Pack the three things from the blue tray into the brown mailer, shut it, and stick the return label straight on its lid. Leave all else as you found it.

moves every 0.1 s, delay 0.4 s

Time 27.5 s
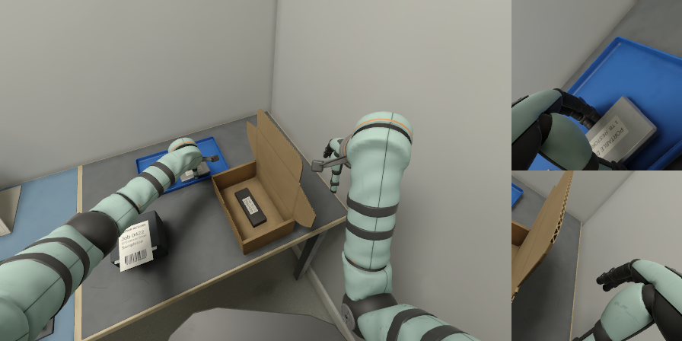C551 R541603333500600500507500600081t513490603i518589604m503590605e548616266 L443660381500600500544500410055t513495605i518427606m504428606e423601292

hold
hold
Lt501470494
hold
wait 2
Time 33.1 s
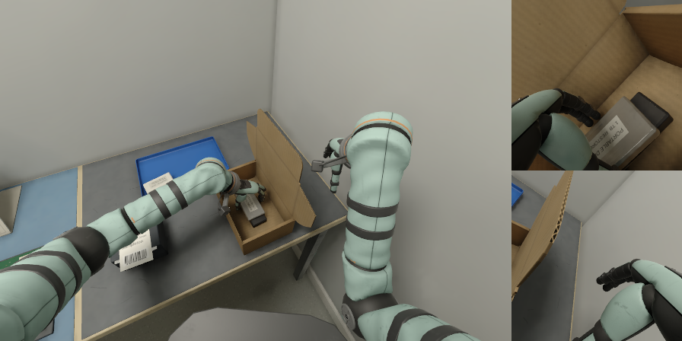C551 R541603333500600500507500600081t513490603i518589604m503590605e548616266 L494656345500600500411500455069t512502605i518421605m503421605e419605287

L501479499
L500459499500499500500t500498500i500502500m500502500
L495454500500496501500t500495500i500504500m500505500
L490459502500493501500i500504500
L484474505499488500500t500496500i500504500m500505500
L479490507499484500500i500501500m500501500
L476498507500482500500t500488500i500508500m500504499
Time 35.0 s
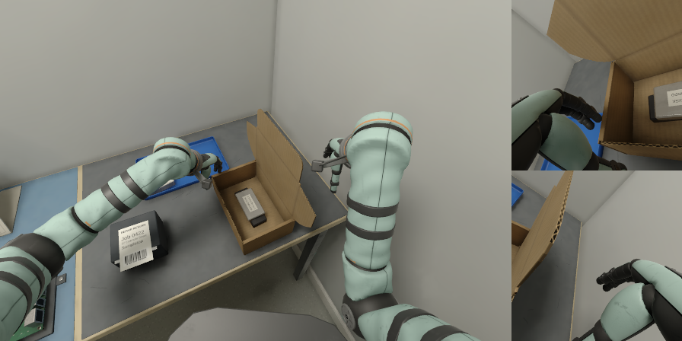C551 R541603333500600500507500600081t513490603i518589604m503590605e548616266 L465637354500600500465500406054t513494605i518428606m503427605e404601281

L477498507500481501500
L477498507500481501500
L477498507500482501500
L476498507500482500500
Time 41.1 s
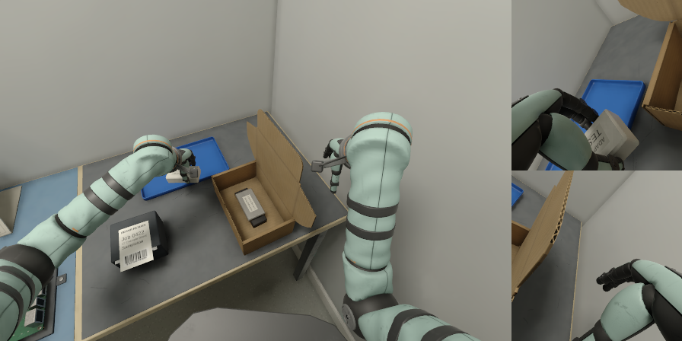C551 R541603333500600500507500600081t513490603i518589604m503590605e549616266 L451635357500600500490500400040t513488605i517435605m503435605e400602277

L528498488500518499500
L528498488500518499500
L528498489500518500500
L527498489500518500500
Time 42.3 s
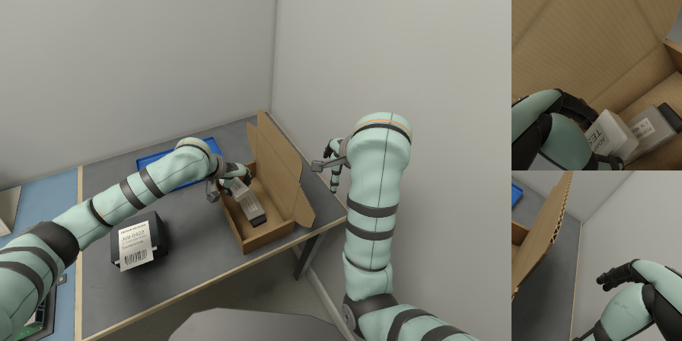C551 R541603333500600500507500600081t513490603i518589604m503590605e548616266 L487635343500600500419500442040t513488605i517435605m503435605e409599287

hold
L500498499
hold
hold
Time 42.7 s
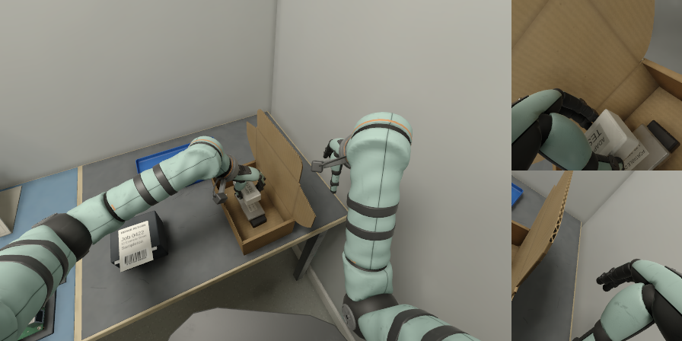C551 R541603333500600500507500600081t513490603i518589604m503590605e548616266 L494635341500600500411500455040t513488605i517435605m503435605e413599290

L504508500500502500500
L507519501500503500500
L506527500
L502531499
L500527499
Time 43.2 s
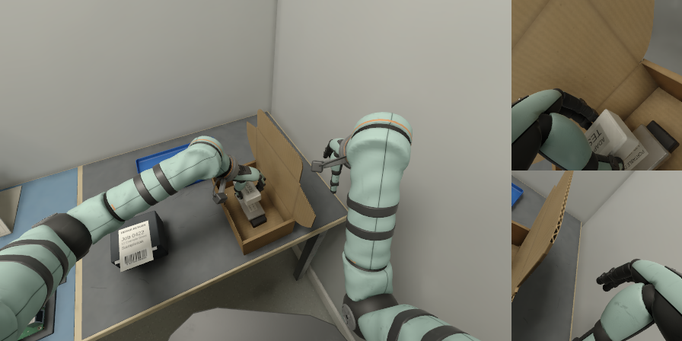C551 R541603333500600500507500600081t513490603i518589604m503590605e548616266 L494635341500600500411500455040t513488605i517435605m503435605e413599290

L500519499t501477495i500515497m500509498
L500509498t500492499i500505499m500503499
Lt500501500i500499500m500499500
L500498499t500501500
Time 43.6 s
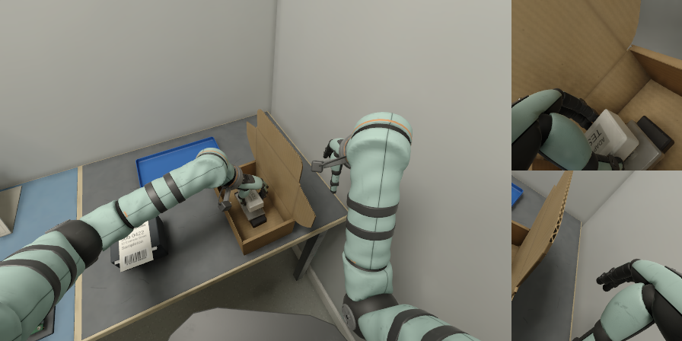C551 R541603333500600500507500600081t513490603i518589604m503590605e548616266 L496647341500600500409500458040t513488605i517435605m503435605e417603288

Lt500501500i500498500m500498500
Lt500502500i500498500m500498500
Lt500505500i500494500m500494500
Lt500507500i500492500m500493500
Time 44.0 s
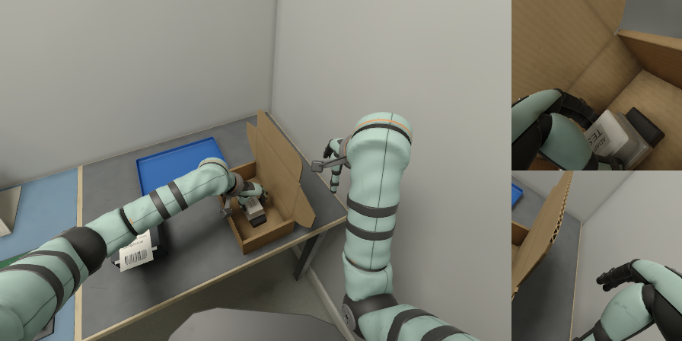C551 R541603333500600500507500600081t513490603i518589604m503590605e548616266 L496653341500600500409500458042t513489605i517434605m503434605e418605287

Lt500504500i500495500
hold
hold
hold
hold
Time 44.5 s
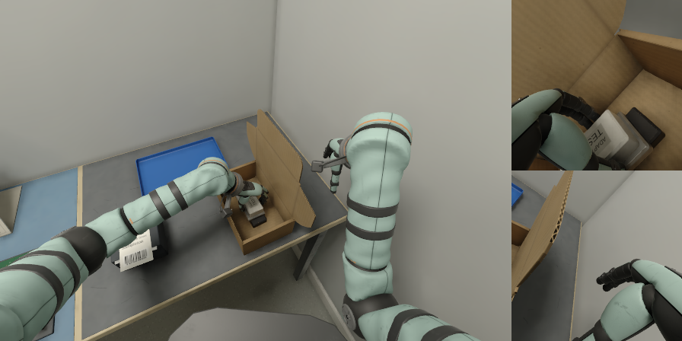C551 R541603333500600500507500600081t513490603i518589604m503590605e548616266 L496653341500600500409500458053t513494605i517428605m503429605e418605287

Lt500499500
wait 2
L500484499
L499468500500501500500t500503500i500497500m500497500
L498461503500502500500t500509500i500491500m500491500
L495461508500504500500t500514499i500487500m500486500e495484514
L489475517500510500500t500512498i500489499m500488500
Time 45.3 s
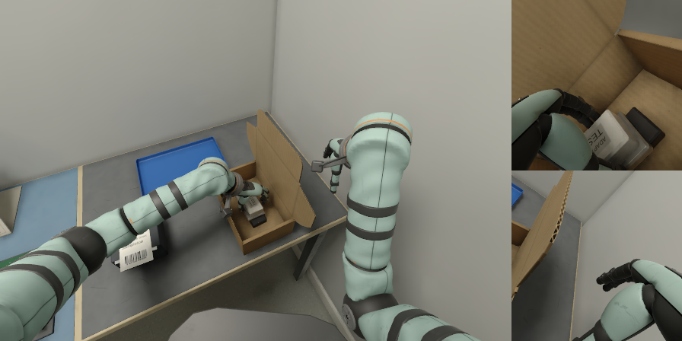C551 R541603333500600500507500600081t513490603i518589604m503590605e548616266 L496652341500600500409500458057t513495605i517426605m503426605e418605287

L483491525500514500500i500493499
L481499529500515500500t500503499
L480501530500516500500
L481500529500516500500
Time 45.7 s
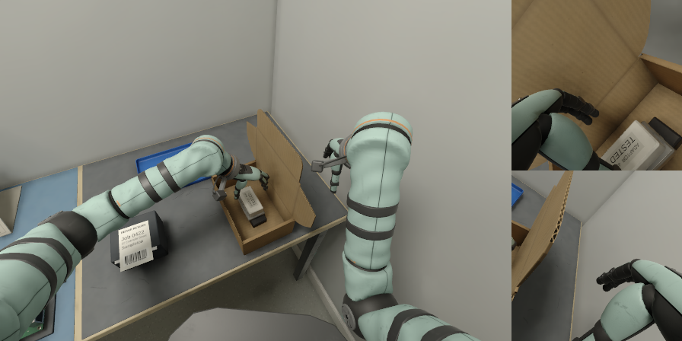C551 R541603333500600500507500600081t513490603i518589604m503590605e548616266 L494637344500600500407500463078t513506604i518415605m503415605e415598291

L482499528500515500500
L485499523501513500500
L489499516501510501500
L494499508501505501500
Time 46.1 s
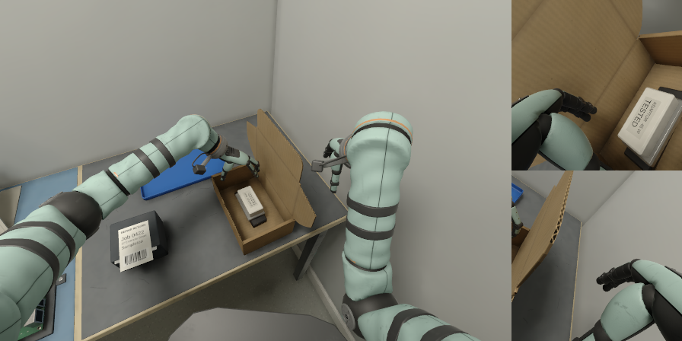C551 R541603333500600500507500600081t513490603i518589604m503590605e548616266 L485636357500600500401500486081t513511603i518411604m503411605e417592297

L498498502
hold
hold
hold
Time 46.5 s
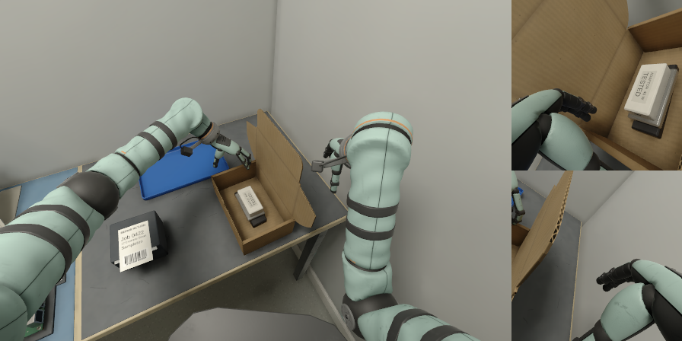C551 R541603333500600500507500600081t513490603i518589604m503590605e548616266 L479637366500600500400500504081t513511603i518411604m503411605e426586304

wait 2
L500510498
L500522498
L499523498500498500500
L497518496500495500500
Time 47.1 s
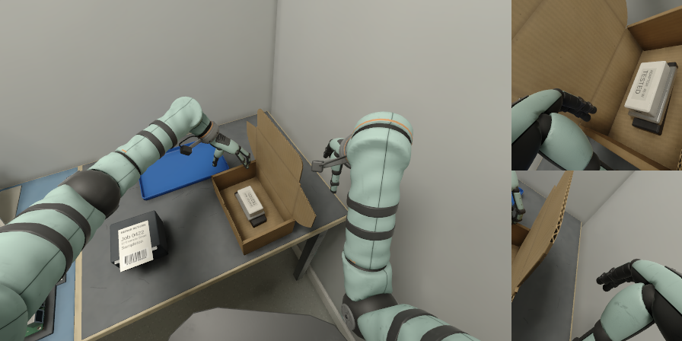C551 R541603333500600500507500600081t513490603i518589604m503590605e548616266 L479637367500600500400500504081t513511603i518411604m503411605e426586304

L493509494500489500500
L490501491500484500500
L488499489500482500500
L487499489500481500500
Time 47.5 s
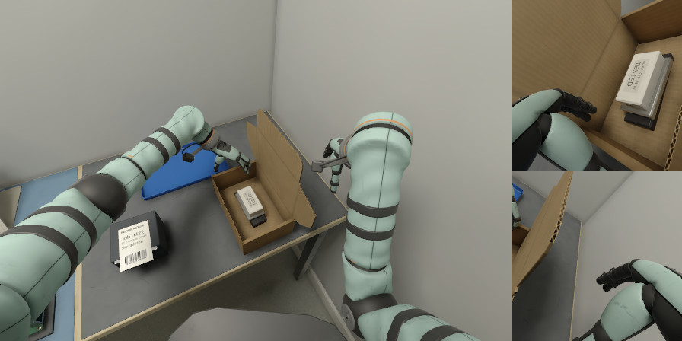C551 R541603333500600500507500600081t513490603i518589604m503590605e548616266 L479644366500600500400500503081t513511603i518411604m503411605e429588303

L487499489500481500500t504500500
L487499488500481499500t506500501m499500500
L485499485500480499500t508500501
L482499483500480500500t509500501m497500500
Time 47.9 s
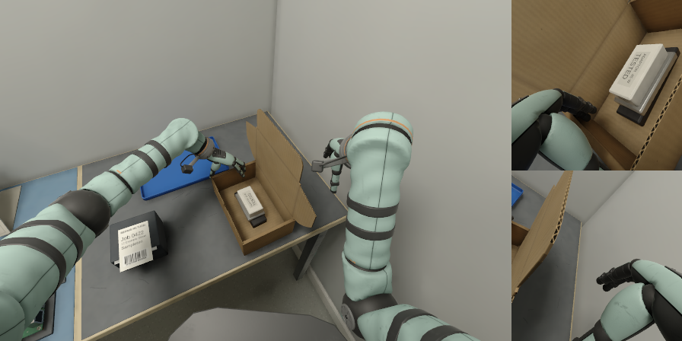C551 R541603333500600500507500600081t513490603i518589604m503590605e548616266 L475647364500600500402500481081t510510603i518411604m503411605e419593297

L481499481501480500500t510499501
L482499479501479500500
L484500479500479499500t508498500m496502500
L485500479500480499500t507499500
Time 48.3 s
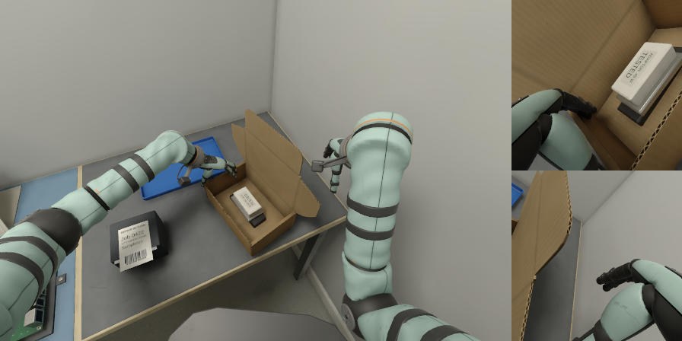C551 R541603333500600500507500600081t513490603i518589604m503590605e548616266 L468647359500600500411500455081t508512602i518411604m506410605e407596289

L485499478500480500500t506499500
L486499477500480501500m496503500
L488499478500480500500m496503501e495514473
L490499478500480500500
